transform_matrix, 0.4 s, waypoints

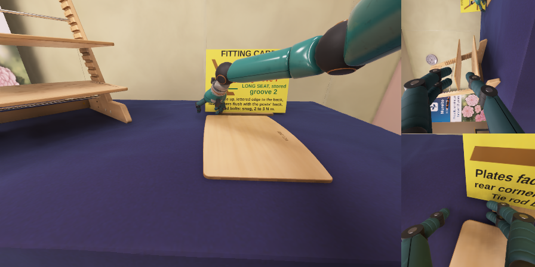R 650 -617 32, 62 -33 -71, -52 -85 -5, 68, tips 0 -43 145, 12 42 147, -12 42 147. L 491 229 211, 63 -77 -2, 3 4 -100, 25, tips 0 4 152, 12 -38 147, -12 -38 147. Base. Head -46 24. Camera 164 -66 235, 64 -66 -40, -72 -70 0
right matrix: 0.590 -0.521 0.617 0.650 -0.403 -0.852 -0.334 -0.617 0.700 -0.052 -0.712 0.032; gripper: 0.068; thumb: 0.000 -0.043 0.145; index: 0.012 0.042 0.147; middle: -0.012 0.042 0.147
left matrix: -0.774 0.029 0.633 0.491 -0.632 0.043 -0.774 0.229 -0.049 -0.999 -0.015 0.211; gripper: 0.025; thumb: 0.000 0.004 0.152; index: 0.012 -0.038 0.147; middle: -0.012 -0.038 0.147
base: 0.000 0.000 0.000
head: -0.799 0.411

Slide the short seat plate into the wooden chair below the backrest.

right matrix: 0.590 -0.521 0.617 0.650 -0.403 -0.852 -0.334 -0.617 0.700 -0.051 -0.713 0.029
left matrix: -0.774 0.029 0.633 0.491 -0.632 0.043 -0.774 0.230 -0.049 -0.999 -0.015 0.211; thumb: 0.000 0.003 0.152
head: -0.799 0.410
